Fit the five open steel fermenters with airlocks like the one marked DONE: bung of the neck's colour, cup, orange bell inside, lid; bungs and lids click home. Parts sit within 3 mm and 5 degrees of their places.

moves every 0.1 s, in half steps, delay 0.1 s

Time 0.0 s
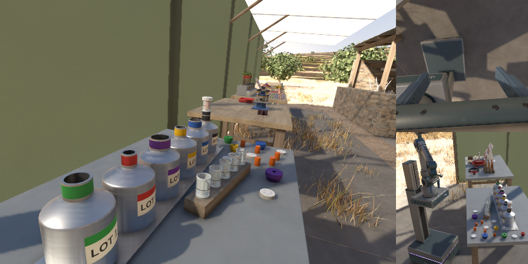C516 R649504384500600500572501569110e656411303

hold
B504500498
B515500493
B530500484
B545499476
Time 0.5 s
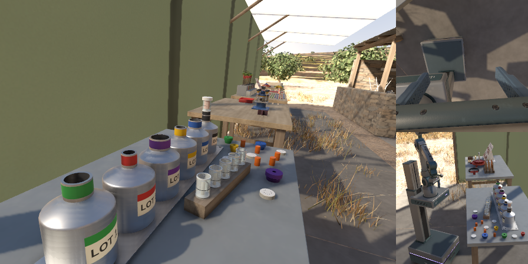C516 R648503386499600500573501569110e655411305

B556498470
B563498468
B565498468
B562498470
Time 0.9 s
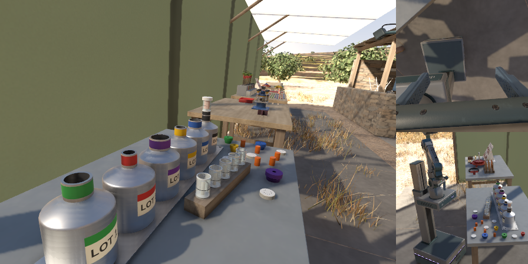C516 R640503404500600500578501562110e642411321

B556498472
B545499478
B532499486
B516500493
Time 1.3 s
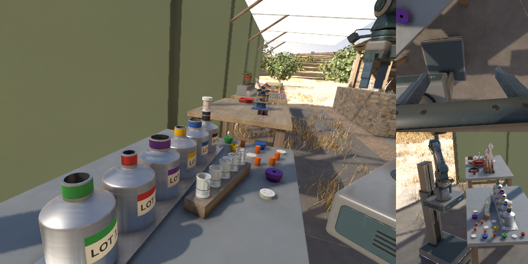C516 R634504422500600499583501556110e629411340

hold
hold
hold
hold
